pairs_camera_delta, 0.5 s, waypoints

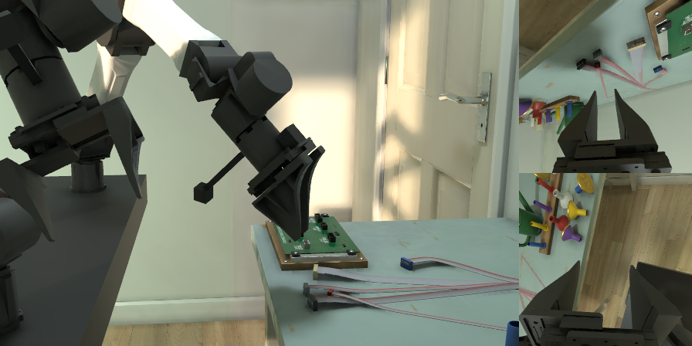R -139 28 509, 46 88 -14, -89 44 -13, 75. L 51 77 855, 65 76 -5, 40 -28 88, 27. Camera 348, 0 -98 -21

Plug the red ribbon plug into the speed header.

R: position x=+0 y=+0 z=+0 | L: position x=+30 y=+47 z=-13 rotation rx=-3.3 ry=-1.9 rz=+1.2
